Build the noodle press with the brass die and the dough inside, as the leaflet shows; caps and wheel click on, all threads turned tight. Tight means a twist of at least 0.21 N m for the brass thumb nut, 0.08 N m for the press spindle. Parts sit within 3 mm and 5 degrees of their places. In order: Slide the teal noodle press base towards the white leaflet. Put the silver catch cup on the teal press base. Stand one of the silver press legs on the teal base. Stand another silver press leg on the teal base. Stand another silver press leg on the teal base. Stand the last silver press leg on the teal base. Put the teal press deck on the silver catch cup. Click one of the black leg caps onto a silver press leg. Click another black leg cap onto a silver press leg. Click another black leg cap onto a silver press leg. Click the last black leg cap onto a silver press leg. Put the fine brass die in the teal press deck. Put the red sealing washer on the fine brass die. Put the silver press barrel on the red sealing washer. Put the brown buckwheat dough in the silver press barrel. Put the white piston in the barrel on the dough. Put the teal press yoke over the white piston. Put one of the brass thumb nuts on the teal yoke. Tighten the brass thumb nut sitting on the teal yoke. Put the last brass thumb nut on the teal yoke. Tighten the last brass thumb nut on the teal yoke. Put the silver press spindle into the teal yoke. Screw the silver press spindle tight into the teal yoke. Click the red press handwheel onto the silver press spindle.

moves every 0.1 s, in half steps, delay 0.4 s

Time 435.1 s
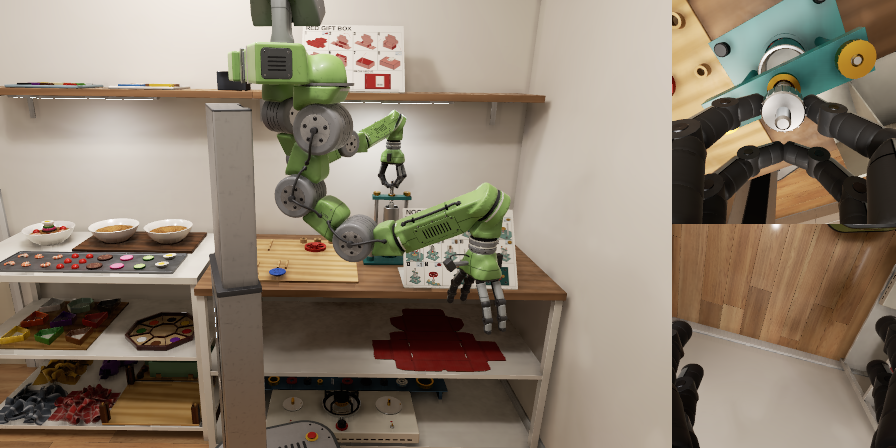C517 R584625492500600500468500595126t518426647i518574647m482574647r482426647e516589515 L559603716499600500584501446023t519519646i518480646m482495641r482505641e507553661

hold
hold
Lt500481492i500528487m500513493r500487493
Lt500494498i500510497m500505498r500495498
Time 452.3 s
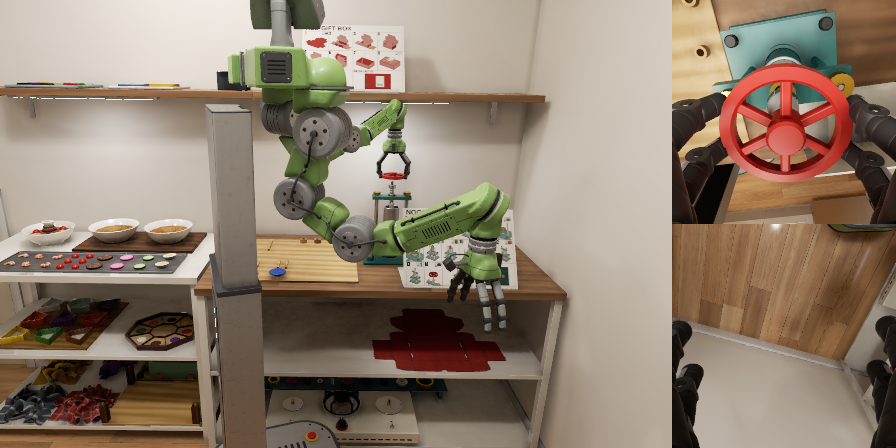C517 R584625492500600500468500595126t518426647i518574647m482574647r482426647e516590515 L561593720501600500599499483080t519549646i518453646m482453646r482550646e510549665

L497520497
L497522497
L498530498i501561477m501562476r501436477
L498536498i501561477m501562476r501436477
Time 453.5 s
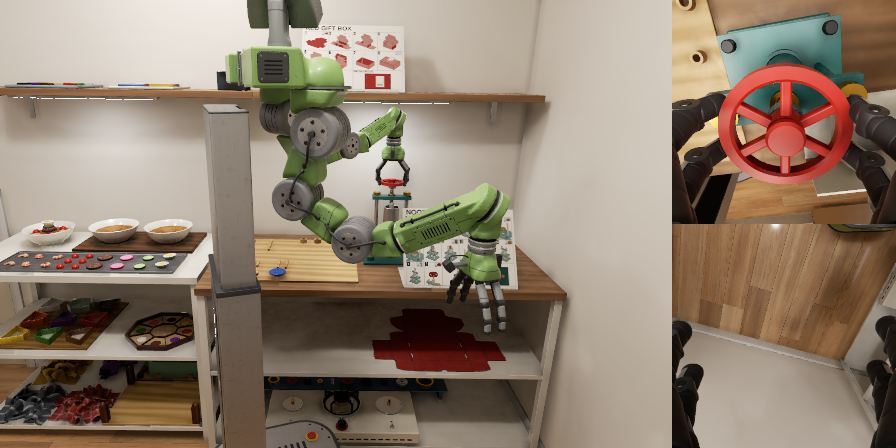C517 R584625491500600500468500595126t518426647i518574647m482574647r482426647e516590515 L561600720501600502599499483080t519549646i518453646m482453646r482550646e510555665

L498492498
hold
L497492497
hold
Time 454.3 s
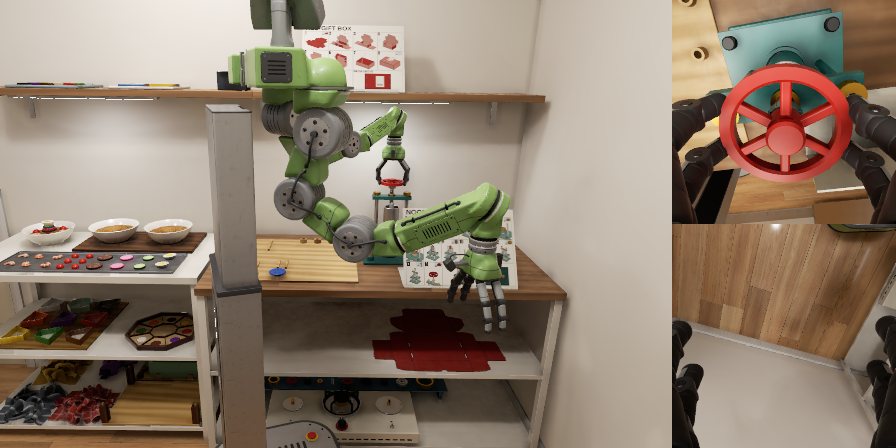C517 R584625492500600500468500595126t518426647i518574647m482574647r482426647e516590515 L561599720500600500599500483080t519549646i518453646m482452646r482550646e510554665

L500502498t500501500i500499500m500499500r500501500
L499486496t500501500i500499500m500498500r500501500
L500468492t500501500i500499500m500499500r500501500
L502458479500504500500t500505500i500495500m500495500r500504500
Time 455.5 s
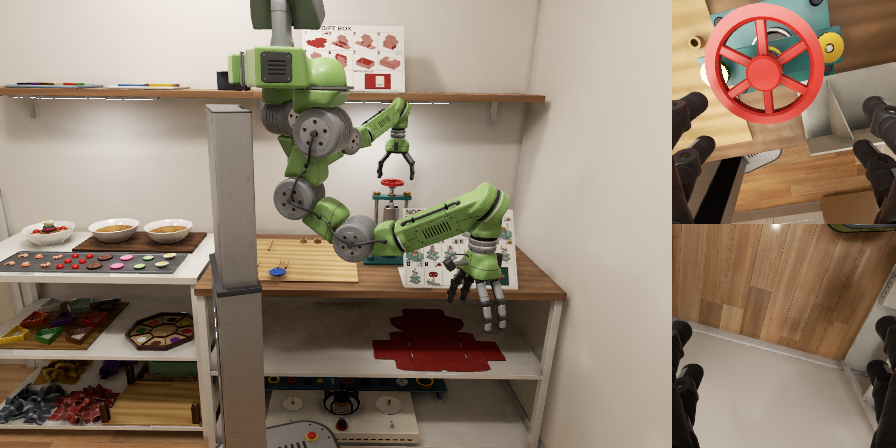C517 R584625492500600500468500595126t518426647i518574647m482574647r482426647e516590515 L564590705500600501596500474116t519566646i518435647m482434647r482567646e509550654

L510488445498510500500
L504494471
hold
hold
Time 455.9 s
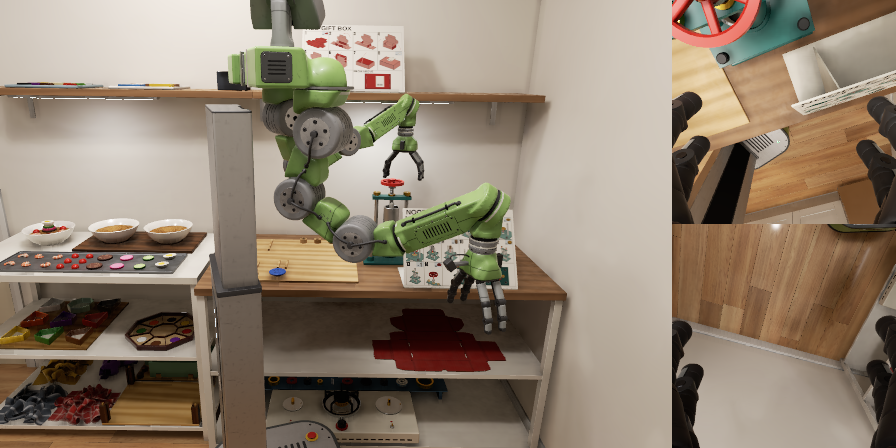C517 R584625492500600500468500595126t518426647i518574647m482574647r482426647e516590515 L569586686501600501592500461118t519567646i518433647m482433647r482567646e508548644

hold
hold
hold
L496500499
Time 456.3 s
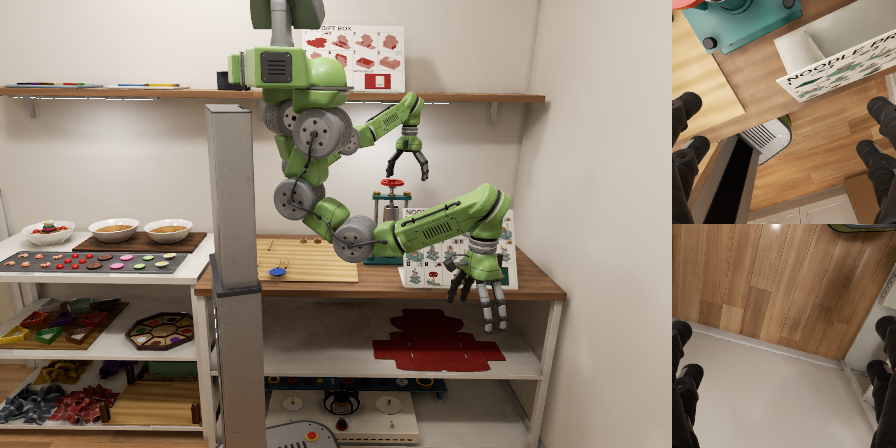C517 R584625492500600500468500595126t518426647i518574647m482574647r482426647e516590515 L570585681500600500591500458118t519567646i518433647m482433647r482567646e508548642

hold
hold
L498498500
hold
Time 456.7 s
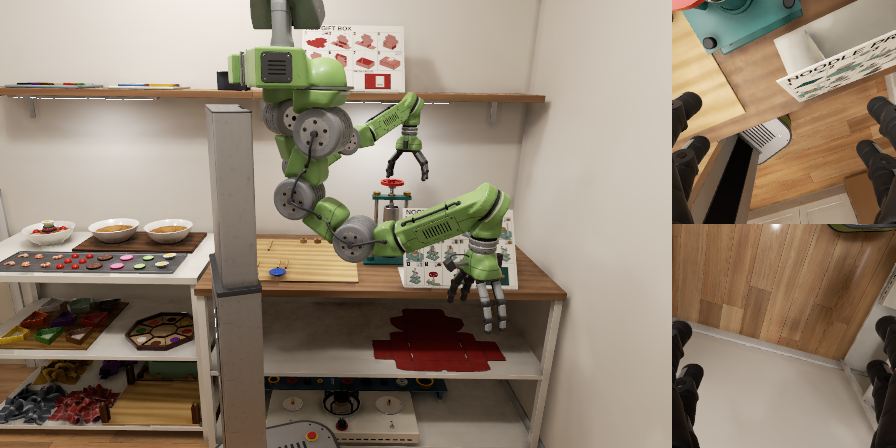C517 R584625492500600500468500595126t518426647i518574647m482574647r482426647e516590515 L570585681500600500591500458118t519567646i518433647m482433647r482567646e508548642

hold
hold
hold
hold
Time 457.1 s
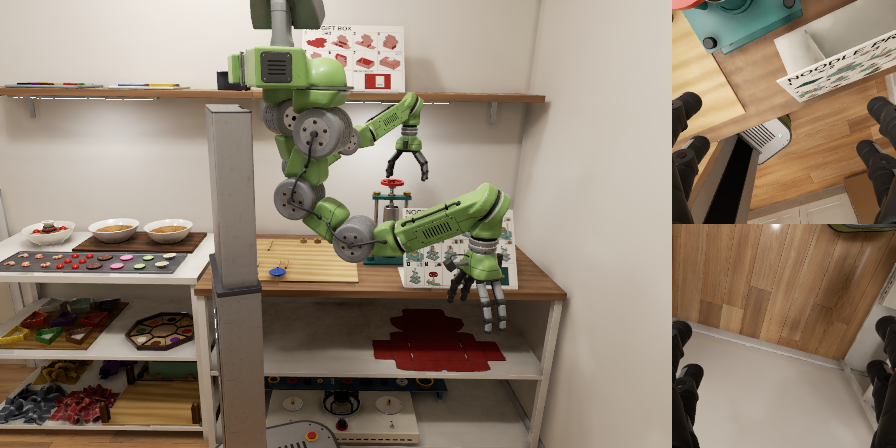C517 R584625492500600500468500595126t518426647i518574647m482574647r482426647e516590515 L570585681500600500591500458118t519567646i518433647m482433647r482567646e508548642

hold
hold
hold
hold
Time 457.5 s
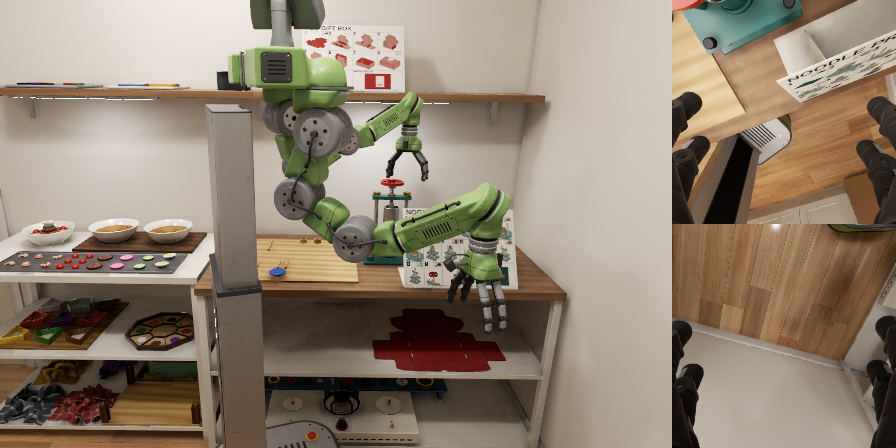C517 R584625492500600500468500595126t518426647i518574647m482574647r482426647e516590515 L570585681500600500591500458118t519567646i518433647m482433647r482567646e508548642

done
